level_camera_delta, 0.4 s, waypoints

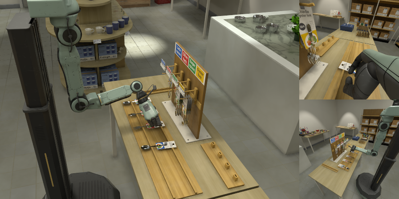R 84 1097 1391, 45 89 10, 21 1 -98, 1, tips 22 41 128, 24 72 130, 8 50 87, -14 48 80. Base. Camera 1201, 1 55 83, 100 -2 0

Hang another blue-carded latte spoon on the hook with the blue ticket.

R501524439492504531501t500500500i500500500m500502503r500500500 B500500500
